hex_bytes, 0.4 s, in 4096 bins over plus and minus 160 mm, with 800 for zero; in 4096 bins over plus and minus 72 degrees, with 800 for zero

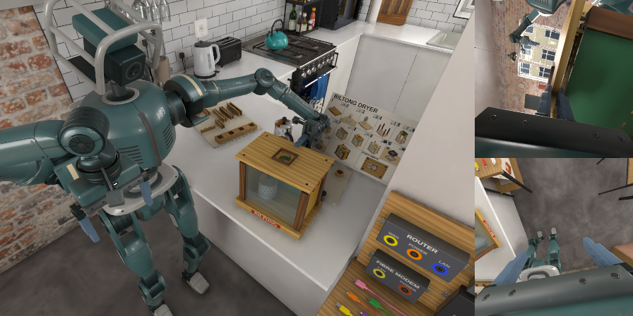R -235 461 360, 0 100 0, -68 0 -73, 110. L 220 650 827, -61 -2 -80, -1 100 -2, 11. Base. Camera 899, 0 65 76, 100 0 0

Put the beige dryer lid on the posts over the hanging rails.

8008008008008008000007F78D37F57FA7FF801FFB800800800
